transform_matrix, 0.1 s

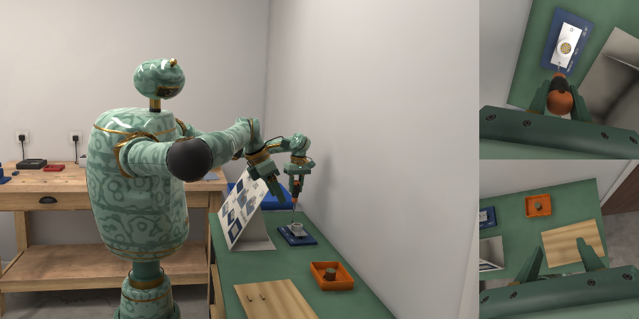R 438 -200 353, 46 12 -88, 25 -97 0, 59. L 568 365 205, -2 1 -100, -93 -36 1, 32. Base. Camera 343 -1260 686, -2 98 -21, 100 2 4
right matrix: 0.850 0.250 0.463 0.438 0.221 -0.968 0.117 -0.200 0.477 0.003 -0.879 0.353; gripper: 0.059
left matrix: 0.357 -0.934 -0.016 0.568 -0.934 -0.357 0.012 0.365 -0.017 0.010 -1.000 0.205; gripper: 0.032
base: 0.000 0.000 0.000

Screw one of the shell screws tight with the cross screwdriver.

left matrix: 0.753 -0.658 -0.016 0.567 -0.658 -0.753 0.011 0.364 -0.019 0.002 -1.000 0.205; gripper: 0.000
